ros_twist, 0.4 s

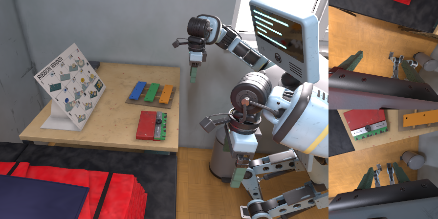R 524 -100 253, 0 0 -100, 0 -100 0, 55. L 444 402 256, 0 0 -100, 0 -100 0, 110. Base. Camera 606 836 698, 3 -83 -56, -100 -7 4

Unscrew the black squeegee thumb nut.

right_twist: {linear: {x: 0.000, y: 0.000, z: 0.000}, angular: {x: 0.00, y: 0.00, z: 0.00}}
right_gripper: {position: 0.055}
left_twist: {linear: {x: 0.000, y: 0.000, z: 0.000}, angular: {x: 0.00, y: 0.00, z: 0.00}}
left_gripper: {position: 0.110}
cmd_vel: {linear: {x: 0.127, y: 0.140}, angular: {z: 0.015}}
